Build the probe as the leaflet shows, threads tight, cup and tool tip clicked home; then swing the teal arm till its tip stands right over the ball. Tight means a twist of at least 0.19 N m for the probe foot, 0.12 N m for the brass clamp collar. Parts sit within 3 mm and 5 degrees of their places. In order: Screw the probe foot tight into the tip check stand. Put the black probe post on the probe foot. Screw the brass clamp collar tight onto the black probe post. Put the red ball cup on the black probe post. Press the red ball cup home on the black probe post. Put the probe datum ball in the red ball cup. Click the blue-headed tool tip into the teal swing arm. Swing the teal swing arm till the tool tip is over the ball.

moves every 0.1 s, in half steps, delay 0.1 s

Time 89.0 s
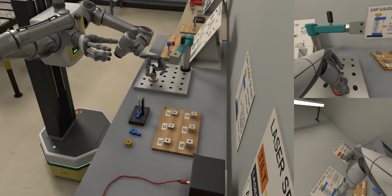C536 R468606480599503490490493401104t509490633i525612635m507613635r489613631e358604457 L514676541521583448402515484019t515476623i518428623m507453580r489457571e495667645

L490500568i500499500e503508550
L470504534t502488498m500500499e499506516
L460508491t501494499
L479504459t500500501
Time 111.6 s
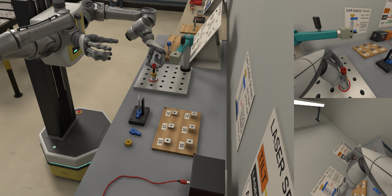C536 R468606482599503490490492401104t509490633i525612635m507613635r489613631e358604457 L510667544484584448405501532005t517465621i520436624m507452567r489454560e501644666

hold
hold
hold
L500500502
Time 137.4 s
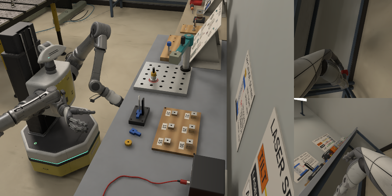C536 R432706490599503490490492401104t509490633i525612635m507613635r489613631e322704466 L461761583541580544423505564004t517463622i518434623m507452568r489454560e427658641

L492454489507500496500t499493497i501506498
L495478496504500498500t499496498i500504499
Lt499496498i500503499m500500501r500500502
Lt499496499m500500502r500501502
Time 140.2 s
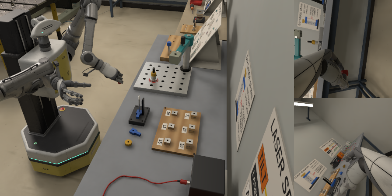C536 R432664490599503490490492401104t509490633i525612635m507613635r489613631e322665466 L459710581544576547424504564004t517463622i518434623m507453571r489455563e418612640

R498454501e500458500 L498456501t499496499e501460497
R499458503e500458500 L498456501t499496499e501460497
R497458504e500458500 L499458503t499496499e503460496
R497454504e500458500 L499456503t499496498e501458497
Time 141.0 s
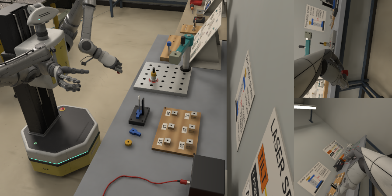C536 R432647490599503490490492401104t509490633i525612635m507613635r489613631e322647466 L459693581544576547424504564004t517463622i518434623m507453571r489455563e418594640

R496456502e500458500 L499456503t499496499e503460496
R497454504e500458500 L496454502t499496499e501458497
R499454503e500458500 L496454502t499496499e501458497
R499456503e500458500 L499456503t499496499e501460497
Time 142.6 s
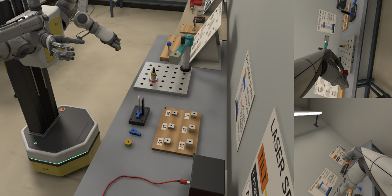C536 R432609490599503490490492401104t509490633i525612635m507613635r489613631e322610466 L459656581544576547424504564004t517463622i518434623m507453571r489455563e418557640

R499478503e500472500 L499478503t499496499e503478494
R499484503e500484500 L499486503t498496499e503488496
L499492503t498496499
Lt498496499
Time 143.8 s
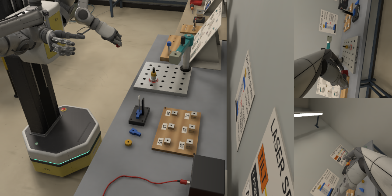C536 R435605489599502490490492401104t509490633i525612635m507613635r489613631e325604465 L463652580544576547424504564004t517464622i518434623m507453571r489455563e422552638

Lt498496499 B548500500
R503500501 L501500502t498496499 B551500500
Lt499496498 B548500500
Lt499496498 B541500500
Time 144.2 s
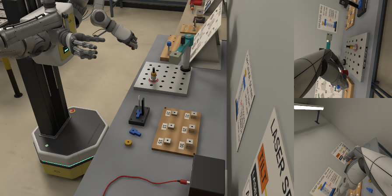C536 R457606484599503490490492401104t509490633i525612635m507613635r489613631e344604461 L484653575544576548424504564004t517464622i518434623m507453571r489455563e441552634

Lt498496499 B530500500
Lt498496499 B517500500
Lt498496499
Lt498496499
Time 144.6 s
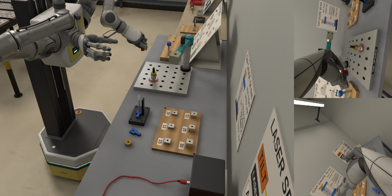C536 R468606481599503490490492401104t509490633i525612635m507613635r489613631e356605458 L495653573543576548424503564004t517464622i518434623m507453571r489455563e453551631

Lt498496499
Lt498496499
Lt499496499
Lt499496498
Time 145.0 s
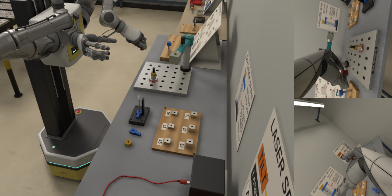C536 R467606482599503490490492401104t509490633i525612635m507613635r489613631e357604458 L494652573544576547424504564004t517464622i518434623m507453571r489455563e453552631

Lt499496498
Lt498496499
Lt498496499
Lt498496499
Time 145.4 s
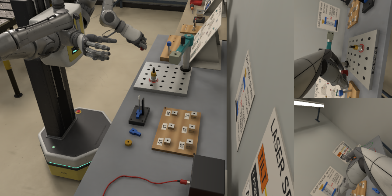C536 R467606482599503490490492401104t509490633i525612635m507613635r489613631e357604458 L494652573544576547424504564004t517464622i518434623m507453571r489455563e453552631

Lt498496499 E510490
Lt498496499 E533465
Lt498496499 E561436
Lt499496499 E580416
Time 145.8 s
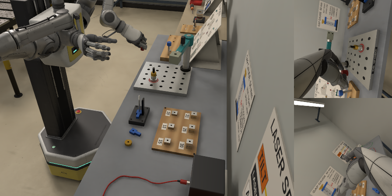C536 R467606482599503490490492401104t509490633i525612635m507613635r489613631e357604458 L494652573544576547424504564004t517464622i518434623m507453571r489455563e453552631

Lt499496498 E579417
Lt499496498 E557441
Lt498496499
Lt498496499
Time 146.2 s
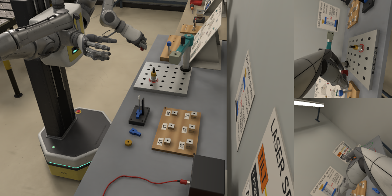C536 R467606482599503490490492401104t509490633i525612635m507613635r489613631e357604458 L494652573544576547424504564004t517464622i518434623m507453571r489455563e453552631

Lt498496499
Lt498496499
Lt498496499
Lt498496499
Lt499496499
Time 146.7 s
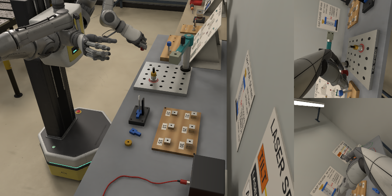C536 R467606482599503490490492401104t509490633i525612635m507613635r489613631e357604458 L494652573544576547424504564004t517464622i518434623m507453571r489455563e453552631

L503500494t499496498
L508504481500502500500t499496498
L519510464502508500500t498496499
L527512447502512498500t498496499
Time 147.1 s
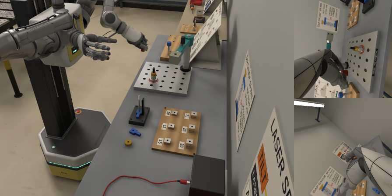C536 R467606482599503490490492401104t509490633i525612635m507613635r489613631e357604458 L496653570544576547424503565004t517464622i518434623m507453571r489455563e454553629

L534516435502516498500t498495499
L538518426502520498500t498494498i501505498e522538458
L538518428502520498500t498494498m500499499r500499499
L534514435502518498500t498493498i501506498m500499498r500499498
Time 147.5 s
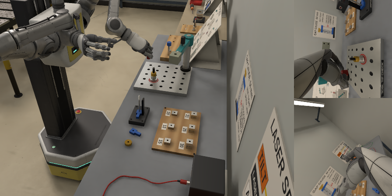C536 R467606482599503490490492401104t509490633i525612635m507613635r489613631e357604458 L504657555550575544433502574004t517463622i518434623m507453571r489455563e458560622

L526510451502512498500t498492497i501507497m500499498r500499498
L517506468500508498500t498491497i501508497
L509502485t499491497m500500499r500500499
L504498496t498492497i501507497
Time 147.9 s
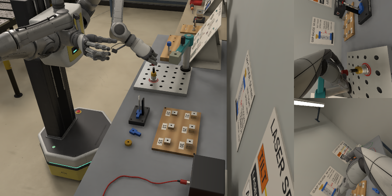C536 R467606482599503490490492401104t509490633i525612635m507613635r489613631e357604458 L509659545554574541438501579004t517463622i518434623m507451569r489454561e461566616

Lt498495499i501504499
Lt498496499m500500501r500500501
Lt498496499m500500502
Lt498496498r500501502
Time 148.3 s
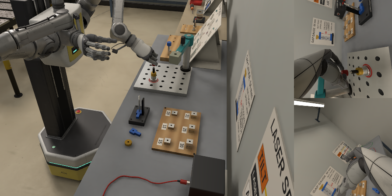C536 R467606482599503490490492401104t509490633i525612635m507613635r489613631e357604458 L509659544554574540439502579004t517463623i519434624m507452569r489454561e462566615

Lt498496498m500501502
Lt498496499i500503499
Lt498496499
Lt498496499
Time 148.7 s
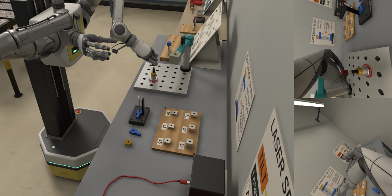C536 R467606482599503490490492401104t509490633i525612635m507613635r489613631e357604458 L509659544554574540439502579004t517463622i519434624m507452571r489455563e462566615

Lt499496498
Lt499496498
L496498504t498496498r500500501
Lt498496499i501504498
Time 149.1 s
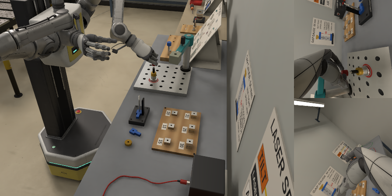C536 R467606482599503490490492401104t509490633i525612635m507613635r489613631e357604458 L509659544554574540439502579004t517463622i518433624m507453571r489455563e462566615

Lt498496499
Lt499496499
Lt498496499
Lt498495499
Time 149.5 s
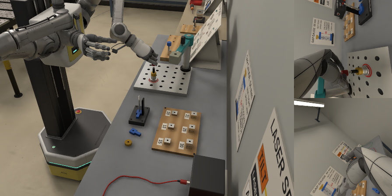C536 R467606482599503490490492401104t509490633i525612635m507613635r489613631e357604458 L509659545554574540439502579004t517464622i519434623m507453571r489455564e462566616

Lt498495499
L498502500500500498500t498495498
L498504500500500496500t498496498
L500506500t498496498
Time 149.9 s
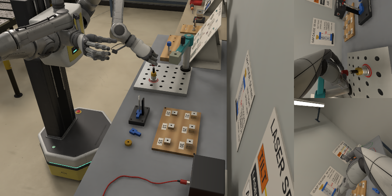C536 R467606482599503490490492401104t509490633i525612635m507613635r489613631e357604458 L509660544555573540439502579004t517463622i519434623m507453571r489455564e462567615

L500506502t498496499
L498506502t498496499
L498508504t498496499
L498508502t498496499
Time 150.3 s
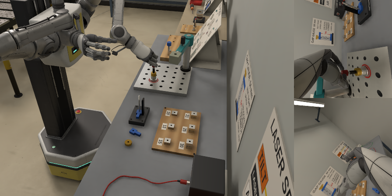C536 R467606482599503490490492401104t509490633i525612635m507613635r489613631e357604458 L509661544555573540439503579004t517464622i519434623m507453571r489455564e462568614

L498506502t498496499
L498504502t498495498i500503499
Lt498495498
L498500502t498496498
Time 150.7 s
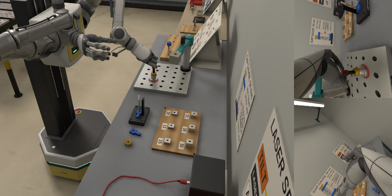C536 R467606482599503490490492401104t509490633i525612635m507613635r489613631e357604458 L509663544555573540439503579004t517463622i519434623m507453571r489455564e463569614

Lt498496499
Lt498496499
Lt498496499
Lt499497499i500502499e493500493
L498498502500496500500t500499500i500501500
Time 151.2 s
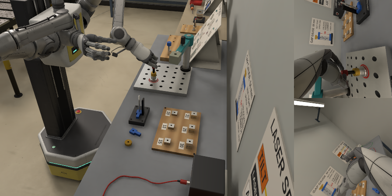C536 R467606482599503490490492401104t509490633i525612635m507613635r489613631e357604458 L509663544556573540439503579004t517463622i518434623m507453571r489455564e463569614

Lt500501500i500499500
hold
L500498504t500501500i500499500
L498492504500502500500t500501500i500499500
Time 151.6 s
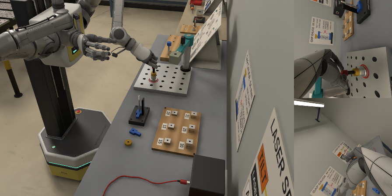C536 R467606482599503490490492401104t509490633i525612635m507613635r489613631e357604458 L509663544555573541437503578006t517465622i518432623m507453571r489455564e462569612

L498488504500504500500t500503500i500497500
L498484502m500500501r500500501
L498482502t500503500i500499500m500501505r500501504
L498482502m500500506r500501505
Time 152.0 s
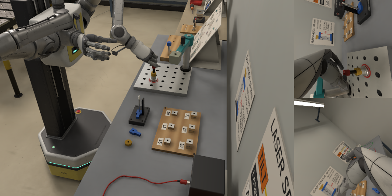C536 R467606482599503490490492401104t509490633i525612635m507613635r489613631e357604458 L509661544555573541439503579010t517467622i518429624m507453572r489455564e462567614

L498486502m500500506r500501505
Lm500500504
L498496502r500501502
hold
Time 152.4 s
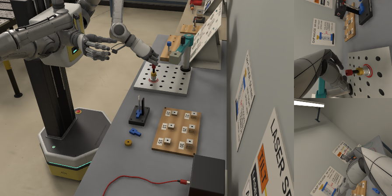C536 R467606482599503490490492401104t509490633i525612635m507613635r489613631e357604458 L509659544555573541439503579011t517469622i518430624m507453579r489457570e461566615

Lm500500501
L500498502494498503500t501497500i500503500r500500501
L502496504485494513500t501495500i500505500
L505496508478492524500t501495500i500505500
L505498508474492528500t501495500i501505500
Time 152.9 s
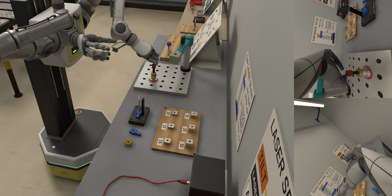C536 R467606482599503490490492401104t509490633i525612635m507613635r489613631e357604458 L509659544549579537436504577006t517465622i518433624m507453580r489457571e463566617

L503498506472490529500t501495500i501505500e535508549
L503498506472490529500t501495500i501505500
L503496506472490529500t501495500i500505500
L505498508472490529500t501495500i500505500
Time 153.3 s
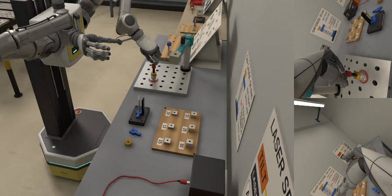C536 R467606482599503490490492401104t509490633i525612635m507613635r489613631e357605458 L510659544529593522430505571000t518459622i519439624m507453580r489457572e470568628

L505498508472490529500t501495500i500505500
L505498508474492528500t500495498i501505497r500500499e530520545
L505498506474492528500t502486494i503514492m500500497r500500497e530522545
L505498506474490528500t501488495i502512493m500500496
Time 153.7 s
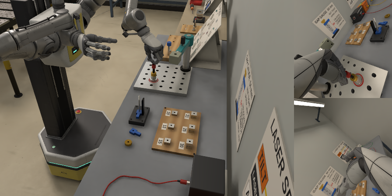C536 R467606482599503490490492401104t509490633i525612635m507613635r489613631e357605458 L510660545507600505425502566000t519455622i519443624m507453580r489457571e478571640

L503498506476492524500t500495499i501506498r500500497
L501500506487496513500t500499499i500502499m500500497r500500497
Lt500499499m500500497r500500497
Li501502499m500500497r500499497
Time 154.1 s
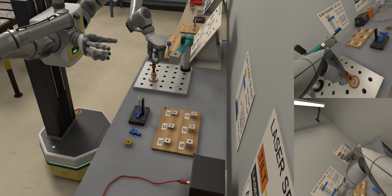C536 R467606482599503490490492401104t509490633i525612635m507613635r489613631e357605458 L510660545494599492422500562000t519455622i519443624m507453576r489457567e483576648

Li501502499m500499498
L500498502
L500500500r500499500
L498504498m500500501
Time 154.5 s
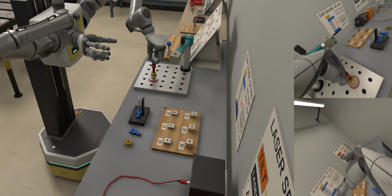C536 R467606482599503490490492401104t509490633i525612635m507613635r489613631e357605458 L510660544494599492421500562000t519456622i520443624m507452573r489456564e483576648

L498508500r500500501
L498510502
L498510502
L498512502i500501499
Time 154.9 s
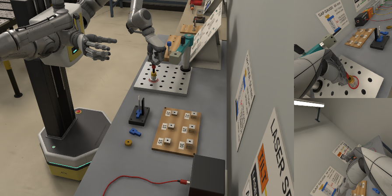C536 R467606482599503490490492401104t509490633i525612635m507613635r489613631e357604458 L510661544494599492421500562000t519456622i520443623m507452573r489456565e484577647

L498516504t502491496i501508496
L498518504t504482491i503516490
L498522504t505476488i504522486m500500498r500499498
L498524504m500500497r500499497e505512491
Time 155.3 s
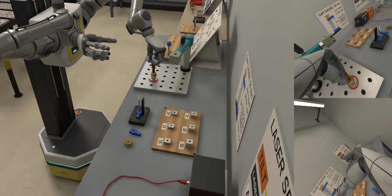C536 R467606482599503490490492401104t509490633i525612635m507613635r489613631e357604458 L510662544494599492421501562000t519455620i520445621m507452573r489456565e484578647

L498526504m500500497e505512491
L498530504t499505502i499496503m500501503r500501503e507514493
L500500502500500500500t500501502i499499503m499501510r500502509
L500500504
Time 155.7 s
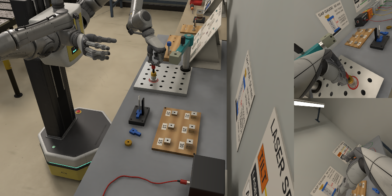C536 R466605482599503490490492401104t509490633i525612635m507613635r489613631e357604458 L510662544494599491422501562000t519455620i520445620m507453571r489455563e484578647

Li499501503
Lt500496499i500502499m500499501
Lt501486494i502511494m500500497r500500497
Lt503477488i505519487
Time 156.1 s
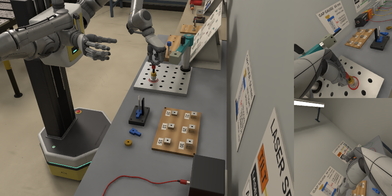C536 R467606482599503490490492401104t509490633i525612635m507613635r489613631e357605458 L510662544494599491422501562000t518457622i520444622m507453580r489457571e484578647

Lt503476488i504521486m500500496r500500497
L496502504t502477488r500500497
L497490506502500502500t502483492i503514491r500500499
L499476506t499499498i500499498m500500502r500500502
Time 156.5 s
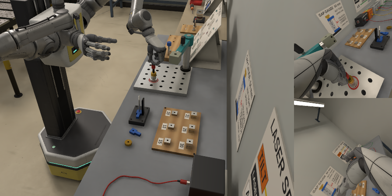C536 R467606482599503490490492401104t509490633i525612635m507613635r489613631e357604458 L510662544494599491422501562000t519455621i520446621m507453576r489457567e484578647

L501460512500498500500t498512501i498485502m500501503r500500504
L504450522t497515501i497483502m500500503r500500504
L512456549498492500500m500500502
L521472578494486501500i499495501m500499502e492484569
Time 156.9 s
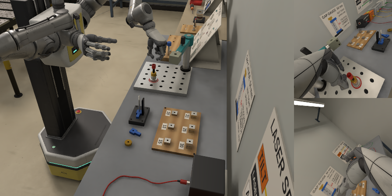C536 R467606482599503490490492401104t509490633i525612635m507613635r489613631e357605458 L511654547494599491421500561009t517467622i518431623m507454579r489457571e482574650

L529484598492478501500e496492587
L528490606490474503500e496502593
L528496608490470503500e494510595
L528498606488468503500e492514593
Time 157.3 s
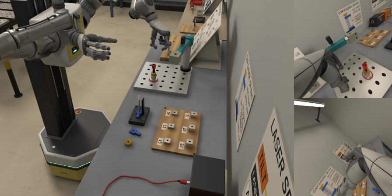C536 R467606482599503490490492401104t509490633i525612635m507613635r489613631e357604458 L517651567495598483411503546014t516471622i518428624m507453580r489457572e480572669

L527498604488466503500e488516589
L525498604488464503500e486518586
L525500602488464503500e481520580
L525502600488466503500e479522576
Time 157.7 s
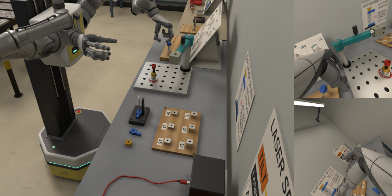C536 R467606482599503490490492401104t509490633i525612635m507613635r489613631e356605458 L523650589498596473403505522014t516471622i518428624m507453580r489457572e477575689

L525510600488466503500e479526574
R498498502 L525514600488466501500e478530570
L523524596490466501500
L522532592490468503500
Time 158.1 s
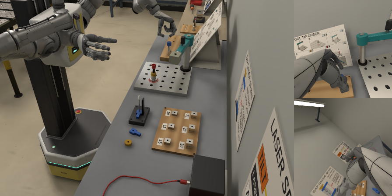C536 R467606482599503490490492401104t509490633i525612635m507613635r489613631e356605457 L529652610505593464400504496014t516471622i518428624m507453580r489457572e472581706

L519542579490474503500
L516550565492478501500
L510560549494480501500e504536520
L507566535494482503500e513534509
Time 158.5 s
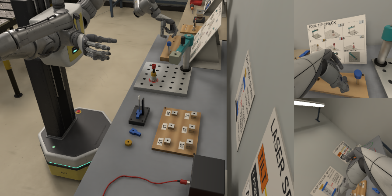C536 R467606482599503490490492401104t509490633i525612635m507613635r489613631e356605458 L534662625511591460403502477014t516471622i518428624m507453580r489457572e469590718

L504558520496488500500e516532503
L499546510498492500500
L496526504
hold
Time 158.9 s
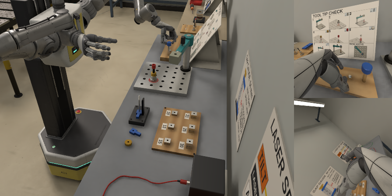C536 R467606482599503490490492401104t509490633i525612635m507613635r489613631e356605458 L535674629514590458405500469014t516471622i518428624m507453580r489457572e471596719

L498500500
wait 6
L498498500
hold
hold
L500506496
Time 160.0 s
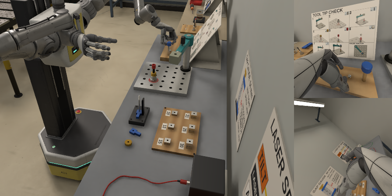C536 R467606482599503490490492401104t509490633i525612635m507613635r489613631e356605458 L535674629514590458405500469014t516471622i518428624m507453580r489457572e472597719

L501512492
L503518490
L503522488
L503526488498498500500
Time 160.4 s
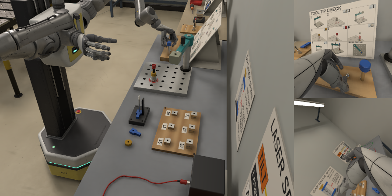C536 R467606482599503490490492401104t509490633i525612635m507613635r489613631e356605458 L535677627514590459405500469014t516471622i518428624m507453580r489457572e474598717

L503526488
L503520490
L501514492
L500508496500500498500
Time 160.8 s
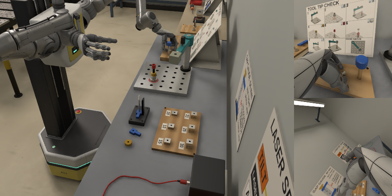C536 R467606482599503490490492401104t509490633i525612635m507613635r489613631e356605458 L536683624514590458405499468014t516471622i518428624m507453580r489457572e478602714

hold
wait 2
Lt500497500i500503500
Lt501496500i501504500
Li501504500
